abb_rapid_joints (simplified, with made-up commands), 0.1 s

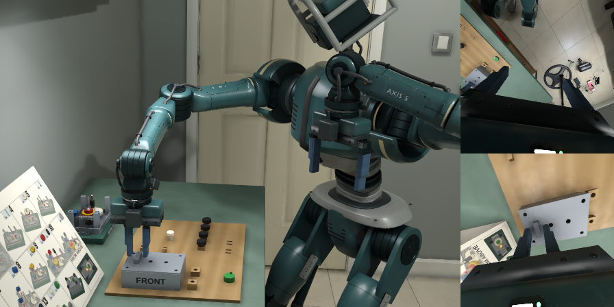R joints 88 13 -106 60 96 -75 -3, 572 -86 79, 0 -1 -100, -76 65 -1, 25. L joints 110 67 -80 130 115 -106 67, 308 249 314, 0 0 -100, 0 100 0, 110. Torso joints 363. Base. Camera 1094 943 671, -58 -76 -30, -80 59 3
T_ROB_R: MoveAbsJ [88.3,12.9,-106.2,59.8,96.5,-75.2,-3.5], v10, fine, tool0;
T_ROB_R: g_MoveTo 24.9;
T_ROB_L: MoveAbsJ [110.2,66.6,-79.9,129.7,115.3,-106.2,67.5], v10, fine, tool0;
T_ROB_L: g_MoveTo 110.0;
Set_torso [363.1];
Set_base [0.0,0.0,0.0];

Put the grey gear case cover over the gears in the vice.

T_ROB_R: MoveAbsJ [87.5,12.4,-107.2,58.9,96.6,-73.8,-3.8], v150, fine, tool0;
T_ROB_L: MoveAbsJ [110.3,66.5,-79.9,129.6,115.4,-106.3,67.5], v20, fine, tool0;
Set_base [-0.1,-0.2,0.0];
